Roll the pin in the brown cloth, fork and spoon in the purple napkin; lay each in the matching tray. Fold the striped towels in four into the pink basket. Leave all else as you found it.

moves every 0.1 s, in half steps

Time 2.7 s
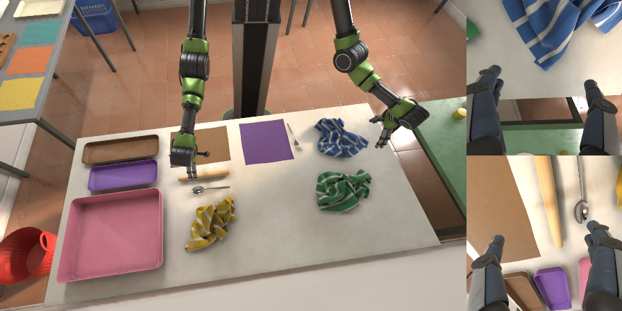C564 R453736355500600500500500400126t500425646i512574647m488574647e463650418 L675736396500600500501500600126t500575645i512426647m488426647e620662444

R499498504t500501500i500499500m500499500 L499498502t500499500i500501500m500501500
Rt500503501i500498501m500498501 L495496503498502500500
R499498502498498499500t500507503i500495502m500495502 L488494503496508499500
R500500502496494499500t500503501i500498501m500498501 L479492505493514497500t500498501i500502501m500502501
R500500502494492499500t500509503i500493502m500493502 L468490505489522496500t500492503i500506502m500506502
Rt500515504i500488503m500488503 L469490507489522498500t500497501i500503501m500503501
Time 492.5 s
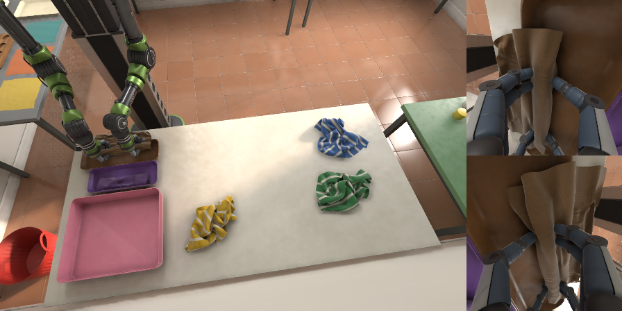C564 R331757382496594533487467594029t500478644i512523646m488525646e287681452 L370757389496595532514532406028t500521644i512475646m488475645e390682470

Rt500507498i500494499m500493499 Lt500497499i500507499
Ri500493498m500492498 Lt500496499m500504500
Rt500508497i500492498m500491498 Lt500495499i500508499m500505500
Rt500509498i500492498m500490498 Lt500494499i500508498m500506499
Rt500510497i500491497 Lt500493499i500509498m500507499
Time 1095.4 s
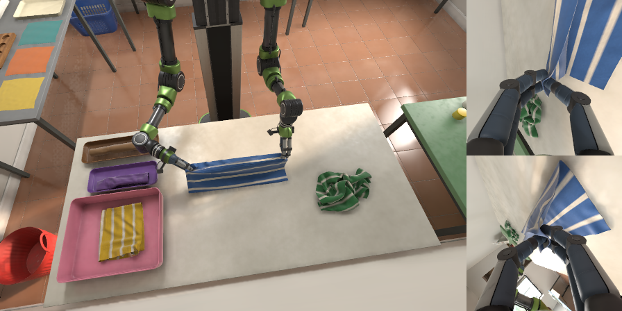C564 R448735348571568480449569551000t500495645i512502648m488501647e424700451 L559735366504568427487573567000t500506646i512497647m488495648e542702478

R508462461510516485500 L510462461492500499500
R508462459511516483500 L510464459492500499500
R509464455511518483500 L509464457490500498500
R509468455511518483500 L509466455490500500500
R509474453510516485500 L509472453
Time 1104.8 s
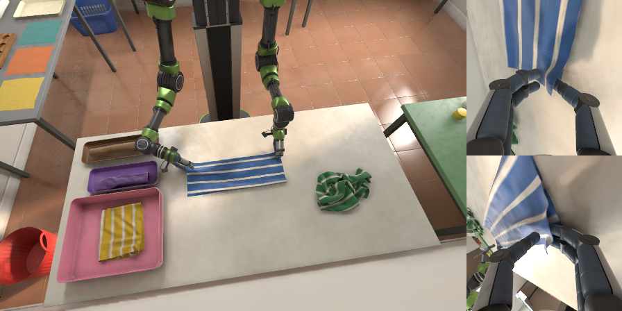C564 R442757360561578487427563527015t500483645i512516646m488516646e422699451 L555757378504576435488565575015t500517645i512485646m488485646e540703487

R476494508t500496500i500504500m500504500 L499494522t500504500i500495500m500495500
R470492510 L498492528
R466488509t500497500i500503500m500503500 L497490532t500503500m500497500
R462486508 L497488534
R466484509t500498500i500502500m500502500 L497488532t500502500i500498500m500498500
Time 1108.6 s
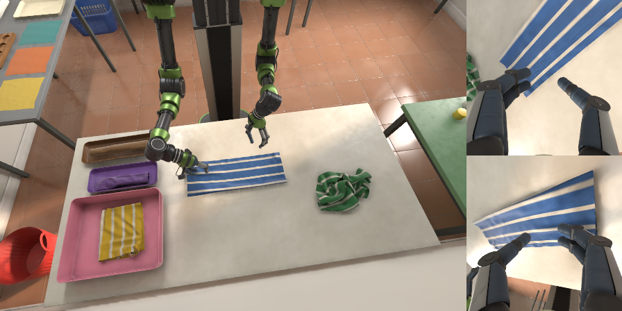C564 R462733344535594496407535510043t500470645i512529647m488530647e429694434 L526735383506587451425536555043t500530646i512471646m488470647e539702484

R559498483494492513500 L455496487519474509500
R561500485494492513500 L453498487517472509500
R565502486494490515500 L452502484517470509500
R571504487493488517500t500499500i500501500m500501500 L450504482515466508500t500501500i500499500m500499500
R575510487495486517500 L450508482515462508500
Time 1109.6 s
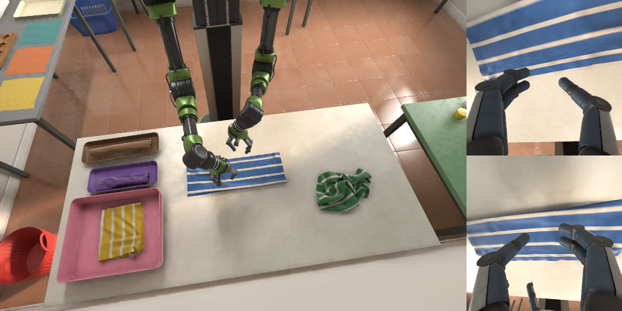C564 R490737337512599494401511490046t500468645i512531647m488531647e444686422 L506739375511597477402515513046t500532646i512469646m488469647e535700469

R564526494502486516500 L463522480508458515500
R556528494503486517500i500501500m500501500 L466524483506460515500i500499500m500499500
R545530495506488515500 L474526484506466515500
R537532498506490513500 L480528485504470513500
R524536500507494509500 L488532488504478511500
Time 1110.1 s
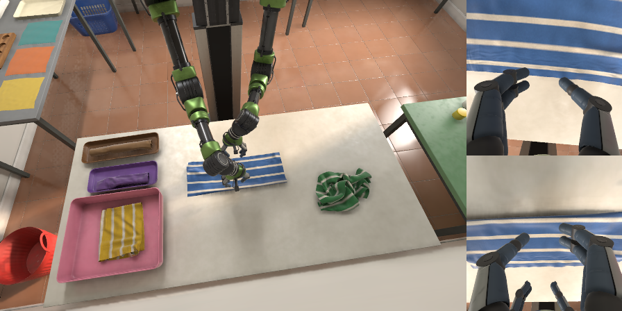C564 R501744335500600499402500481047t500468645i512531647m488531647e454677413 L499744371506599485401504486047t500532646i512468646m488469647e533699465

R514540500507496507500 L493536491503484509500
R506548503 L497546491505490507500
R501556504500500502500 L499556492508496503500
R499552506496500499500 L501554494510500502500
R497542506 L501544496
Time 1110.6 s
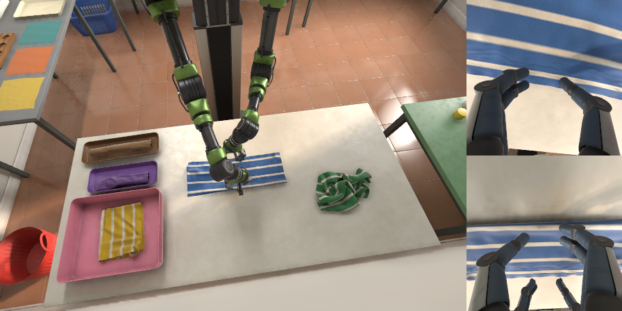C564 R503755336497600501402497480047t500468645i512531647m488532647e457669407 L498755369503599491402501479047t500532646i512468646m488468647e533698463

R497522504496500497500 L500524500504502501500
hold
R499502506 L500502502
hold
R499498504
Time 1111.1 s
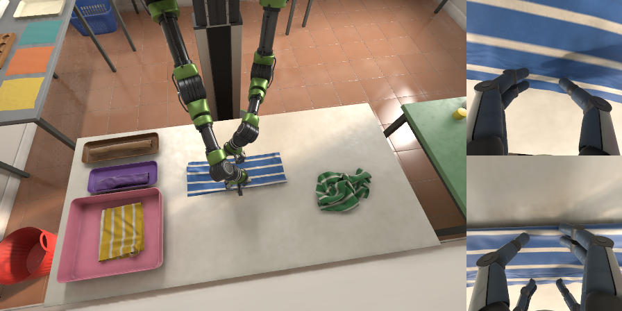C564 R503758336498600500402498480047t500468645i512531647m488532647e457669407 L498758369503600492402501480047t500532646i512468646m488468647e533698461

hold
hold
hold
R499498506 L499500504
R499500508 L499502504
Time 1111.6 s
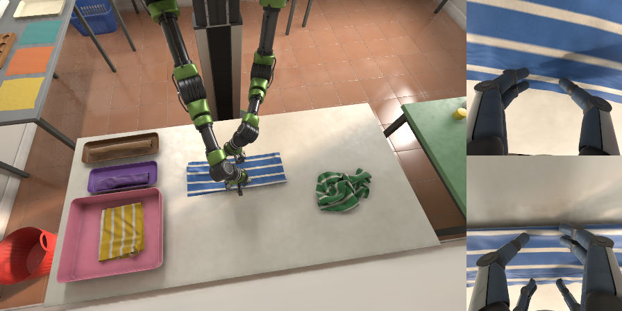C564 R503758336498600500402498480047t500468645i512531647m488532647e457669407 L498758369503600492402501480047t500532646i512468646m488468647e533698461

R498502510 L499504504
R496502510 L500504502
hold
L500500502
hold
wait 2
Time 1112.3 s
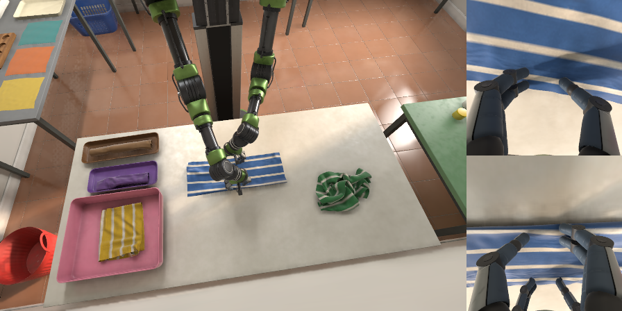C564 R503759337498600500402498480047t500468645i512531647m488532647e457670408 L498759369503600492402501480047t500532646i512468646m488468647e533698461

hold
R499496506
hold
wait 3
L500500502
R500502502 L500502502
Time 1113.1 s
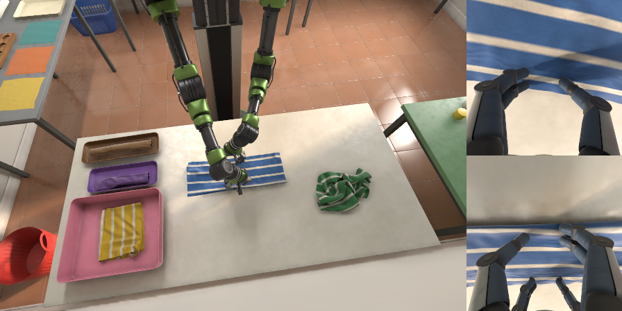C564 R503759337498600500402498480047t500468645i512531647m488532647e457671409 L498759369503600492402501480047t500532646i512468646m488468647e533698461

R499504504 L500504502
R499506504 L500506500
R499506504 L500506500
R499506504 L500506502
R498506502m500499500 Li500501500m500501500
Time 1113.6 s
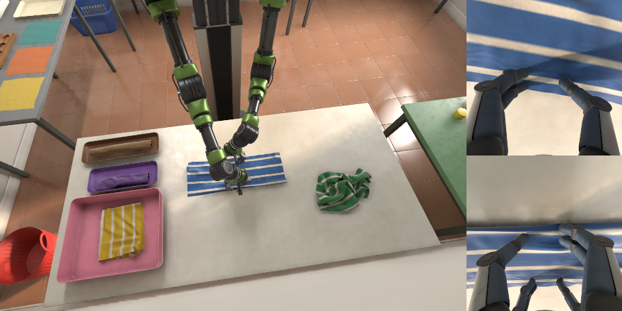C564 R503760337498600500402498480046t500468645i512531647m488532647e457669407 L498760369503600492402501480047t500532645i512468646m488468646e533698461

R498508502
R497506504t500502500i500498500m500498500 Lt500498500
Rt500506499i500495499m500495499 Lt500494499i500504500m500505500
R497504506t500510498i500492499m500492499 Lt500490498i500507499m500508499
Rt500510498i500492499m500492499 L502504502t500490498i500507499
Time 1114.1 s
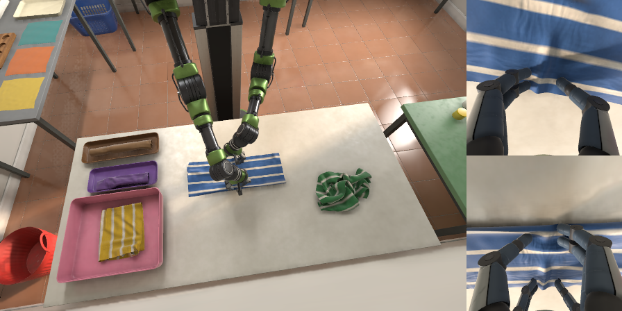C564 R503760337498600499402498480035t500474644i512527646m488527646e458668406 L498760369503600492402501480036t500526644i512473646m488472646e533698461

Rt500508499i500493499m500493499 Li500506499m500507499
Rt500503500i500496500m500496500 Lt500497500m500504500
R499502506i500498500m500498500
R499504506t500496501i500502501m500502501 L500504502t500503501i500498500m500499501
Rt500493502i500505501m500505501 Lt500506501i500496501m500496501
Rt500492502i500506501 Lt500507501i500495501m500495501
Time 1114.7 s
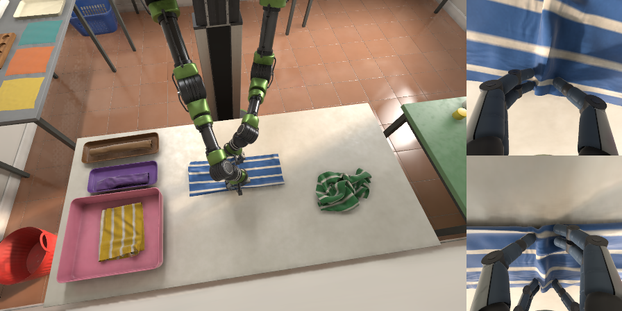C564 R503760337498600499402498480029t500477644i512523645m488523645e458668407 L498760369503600492402501480030t500523644i512476646m488476645e533698461

Rt500492502i500506501m500506501 Lt500507502m500495502
R497504506t500493502i500505501m500505502 Lt500506502m500495502
Ri500503501m500503502 Li500500501
R497504506500500502500t500495502 Li500501500
Rt500501500i500499500m500499500 L501506504500500498500t500499500m500500501
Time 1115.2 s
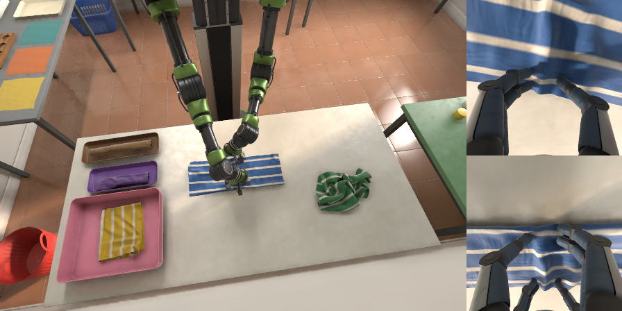C564 R503760337498600499402498480039t500472645i512529647m488527647e458668407 L498760369503600492402501480038t500529646i512472647m488474646e533697461

R499506506t500507499i500494499m500495499 Lt500494499i500504499m500504500
Rt500513497i500489498m500491498 Lt500489497i500507498m500507498
Rt500515496i500488497m500489497 L499504504t500486496i500510498m500509498
Rt500513496i500489497m500489497 Lt500488496i500510498m500510498
Rt500506499i500494499m500494499 L500502502t500494498i500506499m500506499
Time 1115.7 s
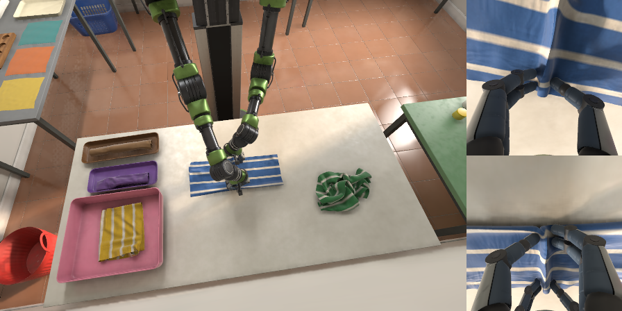C564 R503761337498600499402497480017t500484642i512519645m488519644e458668407 L498760369504600492402502480020t500518643i512480645m488480644e533698461

Rt500501500 L500504502t500499501m500503500
Rt500495503i500502502m500503502 Lt500502502i500499501m500500501
R499502506t500491504i500506503m500506503 Lt500503502
R499504506t500490504i500507503m500507503 Lt500505502i500497501m500497502
R497506506t500491503 L500504502t500506502i500496501m500495502
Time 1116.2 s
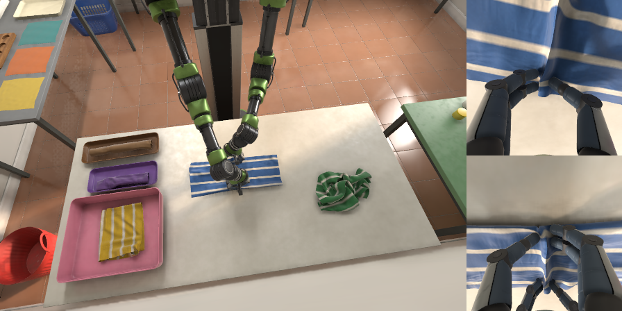C564 R503760337498600499402497480017t500484644i512518646m488518645e458668407 L498760369504600492402502480015t500516643i512483645m488484644e533698461

Rt500491502m500505502 L500506502t500506502i500496501m500495502
R497506506t500493502m500503502 Lt500505502i500498501m500495502
Rt500493502i500502501m500503502 L500506502502500498500m500495503
R497506506502500502500t500500501i500499500m500500501 Lt500501501m500498501
Rt500506499i500495499m500496499 Lt500496499i500505499m500502500
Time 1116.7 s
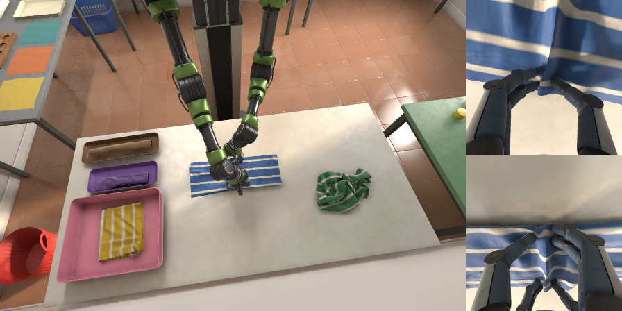C564 R503760336498600499402497480024t500479645i512521647m488520647e458668406 L498760369504600492402502480021t500519644i512480646m488483645e533697460

R497506506500500502500t500512496i500490497m500492497 Lt500490496i500509497m500507498
Rt500515495i500488496m500488496 L502506502t500487495i500511496m500509497
R497502506t500512496i500489497m500490497 Lt500488496i500510497m500509498
R499500506t500506498i500493498 Lt500493498m500507499
R499502506500500502500i500496500m500496500 L499502504500500498500t500495499
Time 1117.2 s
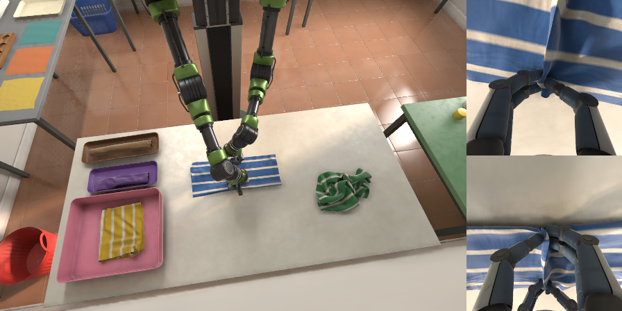C564 R503761337497600499402497480001t500492641i512510644m488510644e458669407 L498760369504600493402503480001t500508641i512490643m488490643e533697460

Rt500501501i500498501m500499501 Lt500497500
Rt500500501i500499501 L500504502i500503500m500503500
R499504506 Lt500498500i500502500m500501500
Lm500502501
Rt500500501 L502506502t500499500i500502500m500501501
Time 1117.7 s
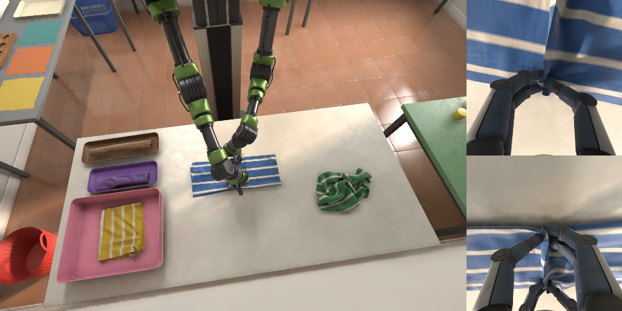C564 R503761337496600499402496480002t500491642i512510645m488510644e458668406 L498760369505600493402504480000t500508642i512490644m488491643e532697460

Rt500502500i500498500m500498500 L502506502500500498500t500497499i500503499m500503500
R497504506500500502500i500497500
Rt500506497i500494498m500494498 L500506502t500494498i500506499m500505499
L500504502500498498500t500493498
R499506506t500510496i500492497m500492497 Lt500491496i500508497m500506498
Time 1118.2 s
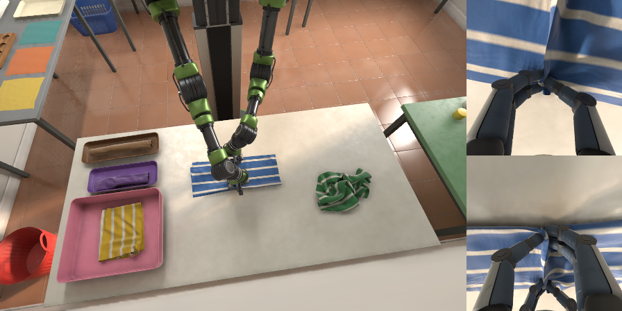C564 R503761337495600498402495480001t500491642i512509645m488509644e458668407 L498760369506600493402505479000t500508642i512491645m488492644e532697460

R499504506500500502500t500510496i500491497m500492497 L500506502500500498500t500490496i500508497m500507498
L500506502500500498500i500509497m500508498
Rt500510495m500491497
R499506506502500502500 L500506502500500498500m500508497
L500506502t500489495m500508497
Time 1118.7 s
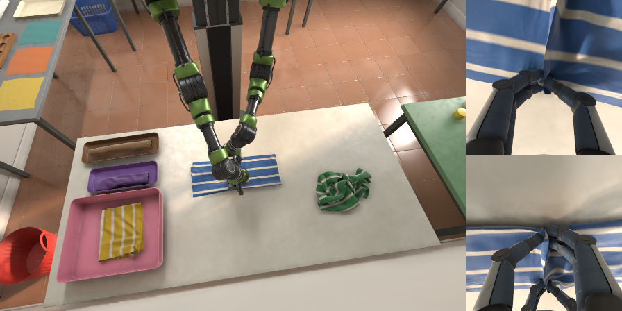C564 R503761337494600498402494480000t500492642i512509645m488509644e459668407 L498760369508599493402506479000t500507643i512491645m488493644e532697460

R499506506499500504500 L500504502501500496500i500509496
R499504506
hold
L500506502
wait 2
L502504502
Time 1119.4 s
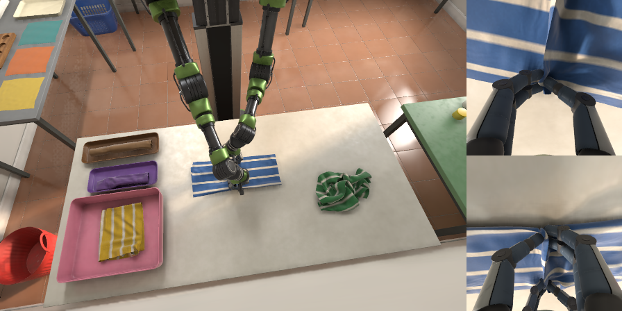C564 R503761337493600498402492480000t500492642i512509645m488509645e459668407 L498760369509599493402508479000t500507643i512491645m488493644e532697460

hold
hold
R497500504494500497500 L500500502502500500500
R497492506489500494500 L500494502
R497482508493502495500 L500482502502500502500
R497470506498502498500 L499470504499502504500m500508497
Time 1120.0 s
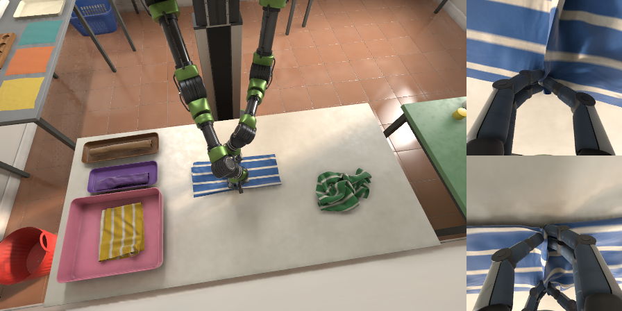C564 R503759337495600494402494480000t500492642i512509645m488508645e457675412 L498759368508599494402507479000t500507642i512492645m488493644e532697459

R500462502506502499500t500511495i500491496 L499462504497502504500
R500460502508500499500 L501460504
R500458500504500499500 L502460502496502501500
R500458502497502495500 L500460500496502501500
R497458504495502495500 L500460500496504501500
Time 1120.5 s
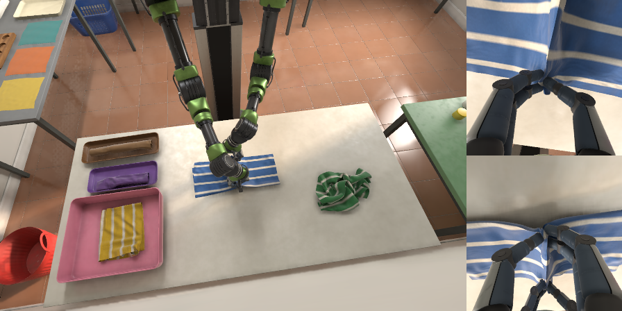C564 R503751337496600496402496481000t500492642i512509645m488508645e456676413 L498751368506599491402505481000t500507643i512492645m488493644e532698461

R497458504495502495500 L500458502496502501500
R500458502 L499460504496502501500
R500458502498500498500 L500460502496500501500
R500458500 L500460502496500501500
R500458500 L500460500496500501500
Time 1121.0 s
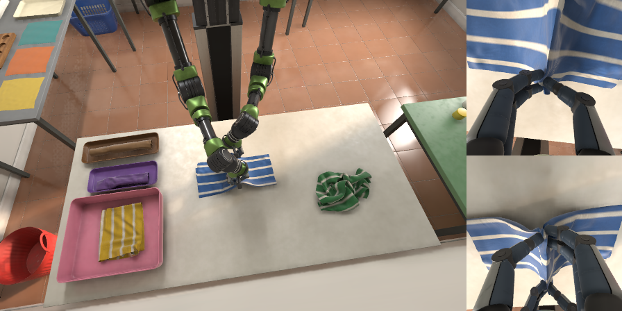C564 R503743337498600494402497482000t500492642i512509645m488508645e454680417 L498743369505599488402503482000t500507643i512492645m488493644e533698462

R500458500498502498500 L500458502496500501500
R500458502 L500458502496500501500
R500458502 L500458502496500501500
R500458502 L500460502496500501500
R500460500498500498500 L500460502496500501500
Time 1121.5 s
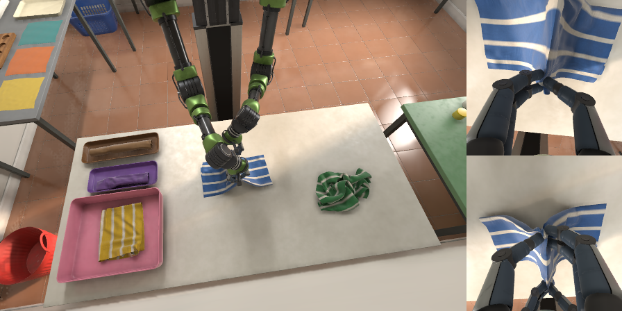C564 R503734336499600493402498482000t500492642i512509645m488508645e454680417 L498734368504599485402501482000t500507643i512492645m488493644e533698462

R500460500 L500460500496500501500
R500458500496500497500 L500458500494500501500
R500458500 L500458502
R500458502496500499500 L500458502494500501500
R500458502496500499500 L500460502
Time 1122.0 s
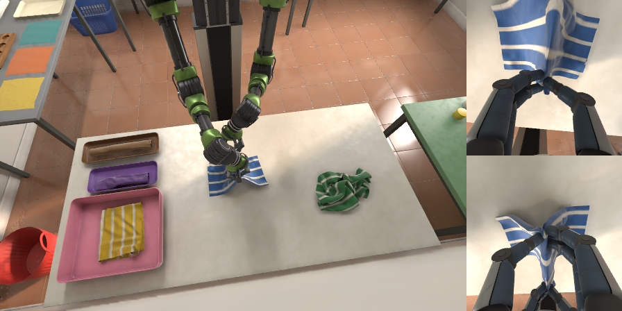C564 R503725336501600491402499482000t500492642i512509645m488508645e453680418 L498725368503598481402500481000t500507643i512492645m488493644e533698462

R500458502494500499500 L500460502494502499500
R500460502494500497500 L500458502494502499500
R500460502 L500458502
R500458502496500499500 L500458502496500501500
R500458500496500499500 L500460502494500501500
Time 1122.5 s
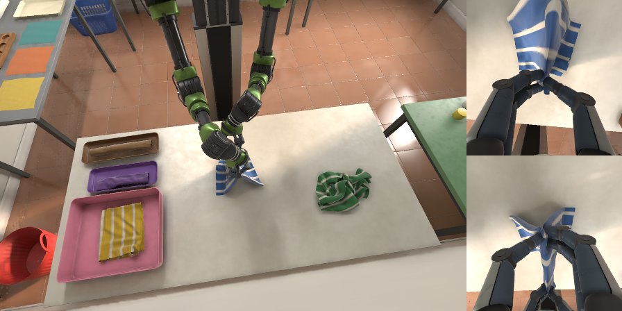C564 R503718336502599488402500482000t500492642i512509645m488508645e453681418 L498718368503598478402499482000t500507643i512492645m488493644e532697461

R500458500494500499500 L500458500494500499500
R500458500494500499500 L500458502494500499500
R500458502494500499500 L500458502494500499500
R500458502494500499500 L500458502494502499500
R500458502494500499500 L500458502494502499500
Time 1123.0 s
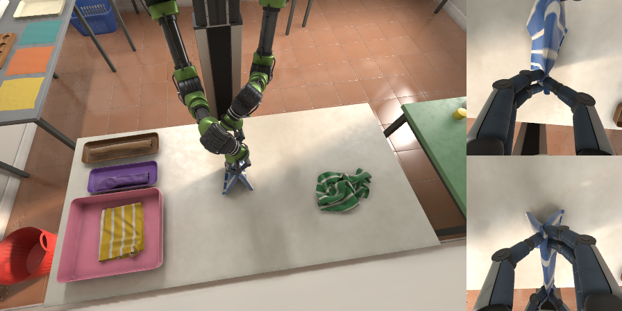C564 R503708336503599484402500482000t500492642i512509645m488508645e453680418 L498708368504596473402499483000t500507643i512492645m488493644e532697459

R500458500 L500458502494500499500
R500458500494500499500 L500460502494500499500
R500458500494500499500 L500460502492500499500
R500458502494500499500 L500460502
R502458502494500499500 L498458502492500499500
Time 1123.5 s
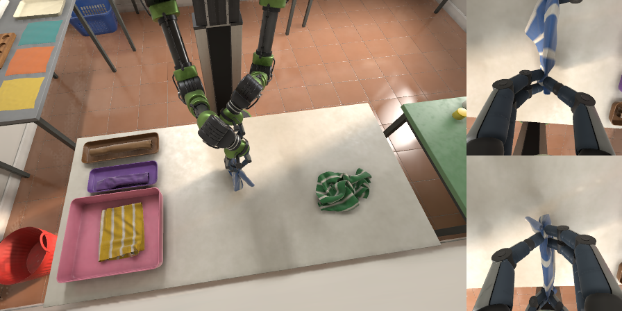C564 R503700335503598480402500482000t500492642i512509645m488508645e454680417 L498701367504595469401499483000t500507643i512492645m488493644e531696457

R502458502492500499500 L498458502492500497500
R500460500492500501500 L500458502492500497500
R500458502492500501500 L500458502494500499500
R500458502492500499500 L500458500494498499500
R502458502492500499500 L500458500494498499500
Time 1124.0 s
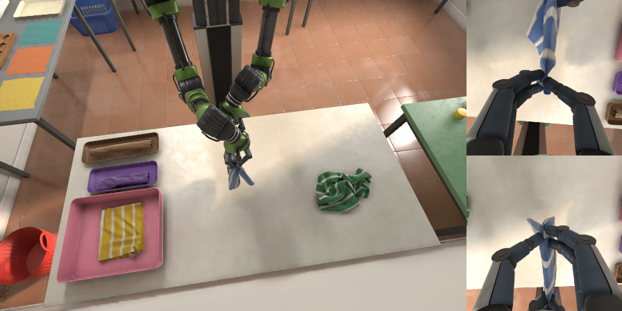C564 R503691335504597474402499482000t500492642i512509645m488508645e455679416 L498691367505593464402499483000t500507643i512492645m488493644e530695454

R500460502492502499500 L500460502492498499500
R500462502492500499500 L500462502492500499500
R500470502494500499500 L500468502
R500476502494500499500 L500476502496500499500
L500484502
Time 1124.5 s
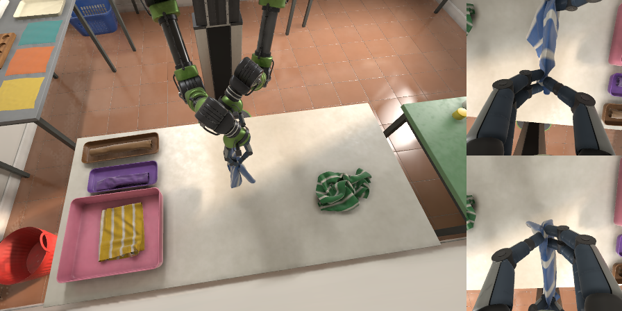C564 R503684335504595470402499483000t500492642i512509645m488508645e455678416 L498685367506592461402499482000t500507643i512492645m488493644e529694452

hold
hold
hold
hold
hold
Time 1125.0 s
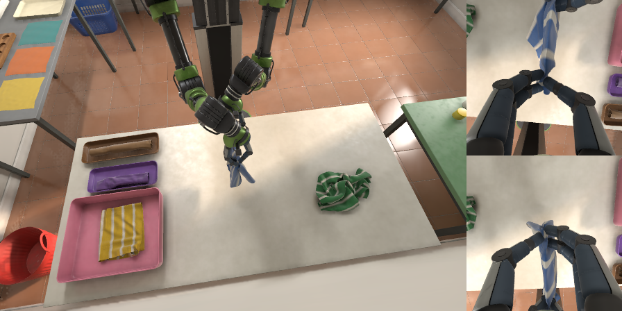C564 R503684335504595469402499483000t500492642i512509645m488508645e455678416 L498684367506592460402499482000t500507643i512492645m488493644e529693451

R500498500
R502500500
hold
hold
R500498502
hold
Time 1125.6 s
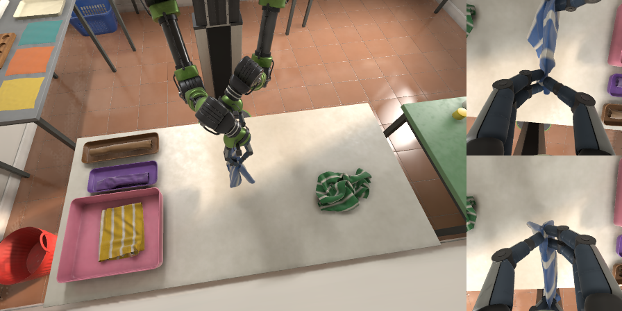C564 R504684335504595469402499483000t500492642i512509645m488508645e456678416 L498684367506592460402499482000t500507643i512492645m488493644e529693451

hold
hold
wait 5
B501498500
B504493500
B508485500
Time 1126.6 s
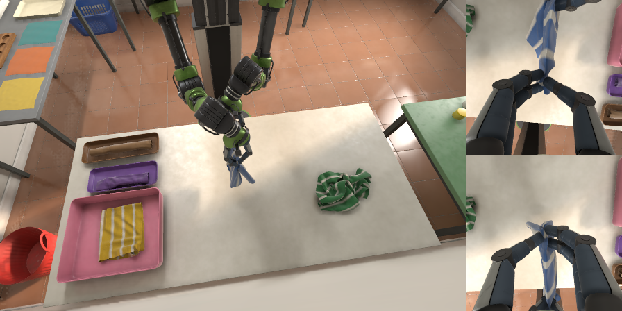C564 R503684334504595469402499483000t500492642i512509645m488508645e454678415 L497684366506591460402499482000t500507643i512492645m488493644e528693451

B513477500
L490500498500500498500 B517469500
L490500498 B520463500
B524457501
B527451501
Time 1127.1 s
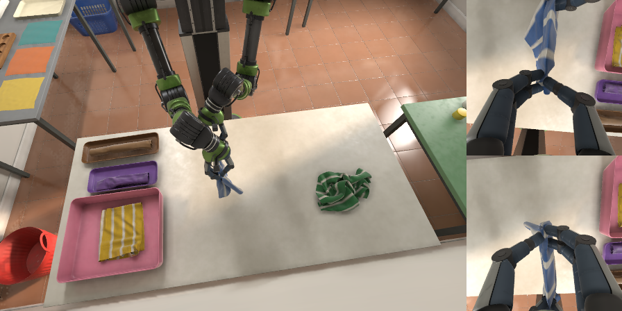C564 R487684322504595469402499483000t500492642i512509645m488508645e439678403 L482684354507592460402499482000t500507643i512492645m488493644e512693439

B529446501
B530443500
B532441500
B534439500
B534439501
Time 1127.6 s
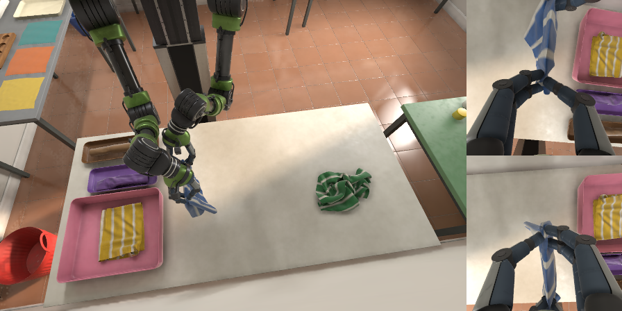C564 R459684301504595469402499482000t500492642i512509645m488508645e411678381 L454684333507592460402499482000t500507643i512492645m488493644e484693417

B534439501
B533441500
B531443500
L501498504 B529447500
B527451501
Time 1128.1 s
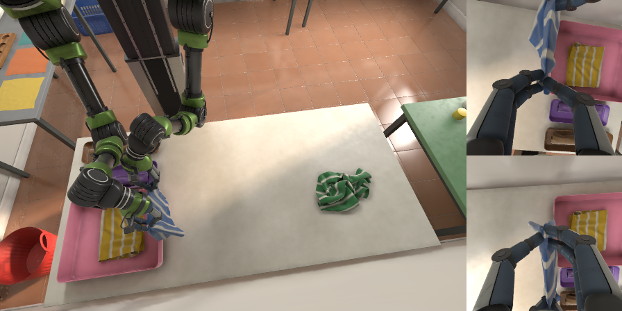C564 R428684277505595469402499482000t500492642i512509645m488508645e383678359 L423684309507592460402500482000t500507643i512492645m488493644e455693396

B524456501
B520462500
B517469500
B513476500
B509484500
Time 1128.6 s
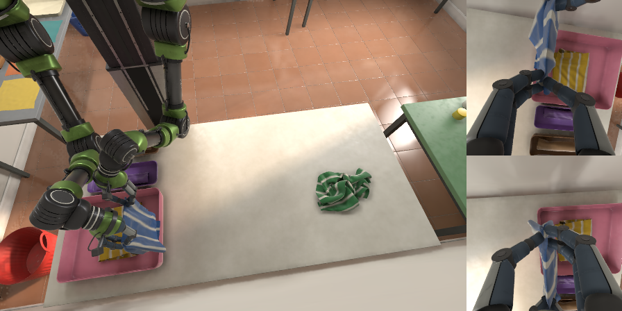C564 R412684264505595469402499482000t500492642i512509645m488508645e365678346 L407684296507592460402500481000t500507643i512492645m488493644e438693382

B504492500
hold
hold
hold
hold
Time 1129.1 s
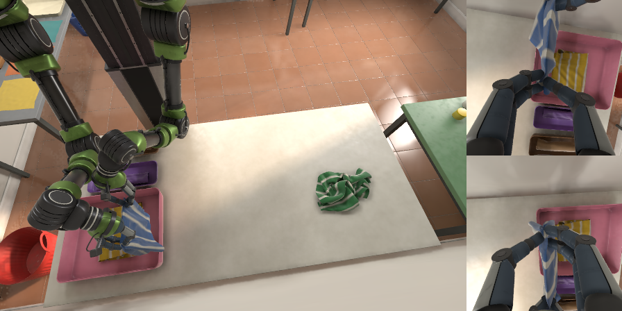C564 R413684265504595469402499482000t500492642i512509645m488508645e364678345 L407684297507592460402499481000t500507643i512492645m488493644e436693381

hold
hold
hold
hold
L501498504
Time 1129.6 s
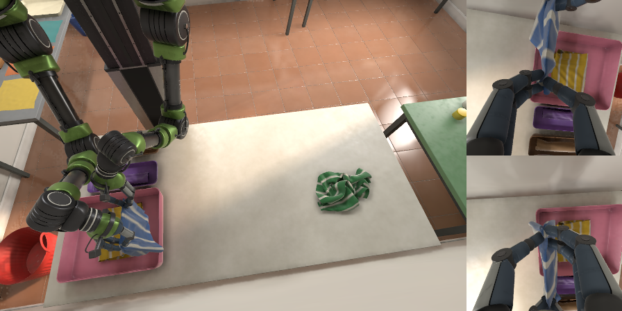C564 R412684264505595469402499482000t500492642i512509645m488508645e364678345 L406684296507592460402499481000t500507643i512492645m488493644e436693381

hold
hold
hold
hold
hold
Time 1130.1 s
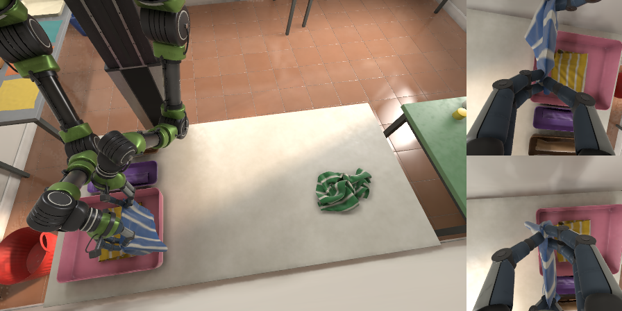C564 R412684264505595469402499482000t500492642i512509645m488508645e364678345 L406684296507592460402499481000t500507643i512492645m488493644e436693381

hold
hold
hold
hold
hold
